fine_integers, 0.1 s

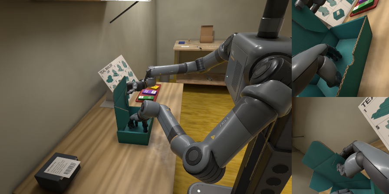R 627 -99 1069, -3 100 -8, 100 3 0, 2, tips 17 43 119, 25 60 122, 6 62 122, -14 65 121. L 538 -3 898, 2 1 -100, -80 60 -1, 75, tips 17 -1 123, 28 -91 124, 6 -93 125, -17 -92 121. Base. Camera 317 686 1506, 22 -85 -49, -97 -22 -4
62689,-9926,106915,-12391,-12839,-11486,191,1686,4267,11888,2476,6013,12216,560,6203,12183,-1415,6458,12118,53774,-343,89833,-13938,27897,-9,7467,1678,-99,12350,2765,-9135,12439,560,-9295,12456,-1660,-9159,12075,0,0,0

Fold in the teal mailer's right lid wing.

63238,-8979,106901,-12353,-12862,-11447,0,1886,5867,11188,2376,4513,11716,560,5603,12082,-1415,6058,12118,53480,-172,87730,-14080,28029,65,7703,2140,-498,12438,2738,-9150,12437,560,-10378,12553,-1635,-9180,12074,4,0,3
